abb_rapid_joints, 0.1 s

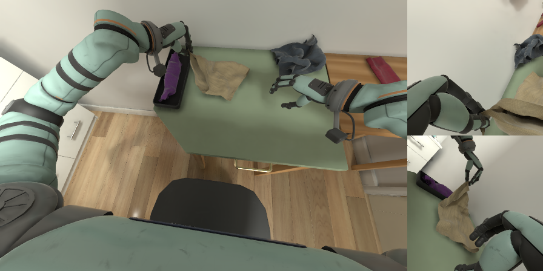R joints 33 78 -17 138 77 -47 31, 461 -162 869, 25 28 -93, 62 69 38, 39, tips 13 14 104, 18 65 105, 3 65 106. L joints 57 58 -29 122 64 -65 50, 579 114 903, 36 -26 -90, -73 52 -44, 0, tips 13 -32 106, 17 -43 106, 3 -40 106. Torso joints 128. Base. Camera 207 9 1203, 33 8 -94, 13 -99 -4
T_ROB_R: MoveAbsJ [32.8,77.9,-16.8,138.2,76.9,-46.7,31.0], vmax, fine, tool0;
T_ROB_R: g_MoveTo 39.1;
T_ROB_R: Set_thumb [12.7,13.6,104.3];
T_ROB_R: Set_index [17.7,65.5,105.2];
T_ROB_R: Set_middle [3.4,65.1,105.6];
T_ROB_L: MoveAbsJ [57.1,58.0,-29.1,121.8,63.7,-64.8,50.0], vmax, fine, tool0;
T_ROB_L: g_MoveTo 0.0;
T_ROB_L: Set_thumb [13.2,-31.8,105.5];
T_ROB_L: Set_index [17.0,-42.8,105.7];
T_ROB_L: Set_middle [3.0,-39.6,105.7];
Set_torso [127.8];
Set_base [0.0,0.0,0.0];

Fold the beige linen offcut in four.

T_ROB_R: MoveAbsJ [41.6,75.5,-24.3,134.1,84.6,-49.5,23.0], vmax, fine, tool0;
T_ROB_R: g_MoveTo 32.8;
T_ROB_R: Set_thumb [12.6,19.6,104.3];
T_ROB_R: Set_index [17.7,62.5,105.1];
T_ROB_R: Set_middle [3.4,63.1,105.6];
T_ROB_L: MoveAbsJ [57.1,58.0,-29.1,121.6,63.7,-64.7,49.9], vmax, fine, tool0;
T_ROB_L: g_MoveTo 0.2;
T_ROB_L: Set_thumb [13.9,-49.4,99.1];
T_ROB_L: Set_index [16.5,-32.7,102.0];
T_ROB_L: Set_middle [3.9,-34.1,102.8];
Set_base [0.0,0.2,0.0];
